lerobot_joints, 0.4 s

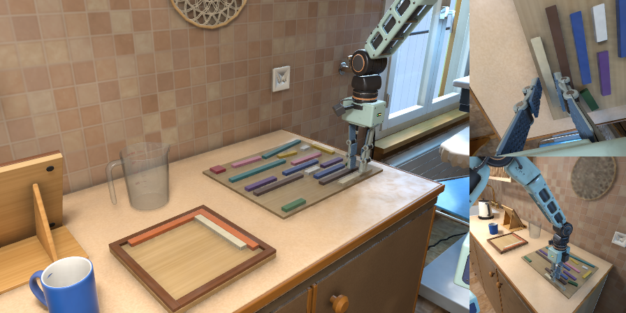R joints 33 31 4 110 -4 40 -104, 432 -227 54, 0 0 -100, 98 -21 0, 25. Torso joints 436. Base. Camera 38 783 513, 59 -71 -39, -77 -64 -1
{"j1.pos": 32.7, "j2.pos": 30.9, "j3.pos": 4.1, "j4.pos": 109.8, "j5.pos": -3.7, "j6.pos": 39.5, "j7.pos": -104.2, "grip.pos": 18, "t1.pos": 436.4, "forward.pos": 0.0, "left.pos": 0.0, "turn_left.pos": 0.0}

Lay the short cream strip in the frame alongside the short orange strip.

{"j1.pos": 33.2, "j2.pos": 32.3, "j3.pos": 4.7, "j4.pos": 110.6, "j5.pos": -3.5, "j6.pos": 37.1, "j7.pos": -105.3, "grip.pos": 18, "t1.pos": 436.4, "forward.pos": 0.0, "left.pos": 0.0, "turn_left.pos": 0.0}
